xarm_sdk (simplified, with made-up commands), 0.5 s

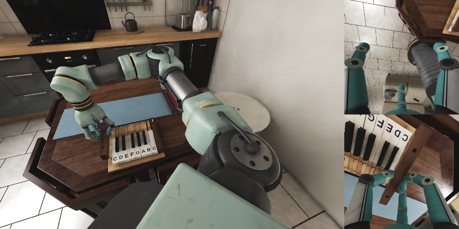R 505 -195 858, -5 0 -100, 65 76 -3, 14, tips 0 -25 146, 8 6 143, -5 7 143. L 524 137 1081, 0 0 -100, 0 -100 0, 142, tips 0 82 147, 71 -41 147, -71 -41 147. Base. Head -56 43. Camera 73 -69 1297, 41 -61 -68, -83 -56 0
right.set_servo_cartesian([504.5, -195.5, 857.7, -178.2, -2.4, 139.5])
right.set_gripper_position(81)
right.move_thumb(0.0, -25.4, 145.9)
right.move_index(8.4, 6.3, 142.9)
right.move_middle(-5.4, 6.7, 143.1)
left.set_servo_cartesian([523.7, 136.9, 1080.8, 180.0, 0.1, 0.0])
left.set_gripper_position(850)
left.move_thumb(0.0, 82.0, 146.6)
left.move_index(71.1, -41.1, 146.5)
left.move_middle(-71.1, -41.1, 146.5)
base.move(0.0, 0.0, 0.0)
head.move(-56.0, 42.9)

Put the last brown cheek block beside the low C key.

right.set_servo_cartesian([504.5, -195.5, 850.5, -178.2, -2.5, 139.4])
right.set_gripper_position(0)
right.move_thumb(0.0, 0.6, 132.2)
right.move_index(7.7, -9.6, 137.6)
right.move_middle(-4.3, -11.3, 137.0)
base.move(-0.1, 0.0, 0.0)
